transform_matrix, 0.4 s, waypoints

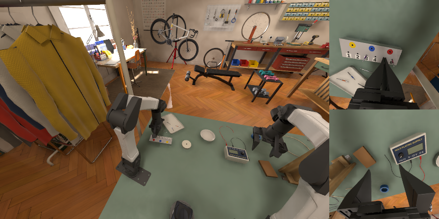R 399 -292 118, 2 1 -100, 4 100 2, 75. L 296 284 39, -2 -1 -100, -25 97 -1, 2. Camera -84 37 655, 69 33 -65, 43 -90 0
right matrix: -0.999 0.038 0.022 0.399 0.038 0.999 0.015 -0.292 -0.021 0.015 -1.000 0.118; gripper: 0.075
left matrix: -0.967 -0.254 -0.017 0.296 -0.254 0.967 -0.012 0.284 0.019 -0.007 -1.000 0.039; gripper: 0.002

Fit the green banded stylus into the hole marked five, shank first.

right matrix: -0.999 0.038 0.022 0.399 0.038 0.999 0.015 -0.292 -0.021 0.016 -1.000 0.118
left matrix: -0.967 -0.254 -0.009 0.295 -0.254 0.967 -0.012 0.284 0.011 -0.009 -1.000 0.039; gripper: 0.017
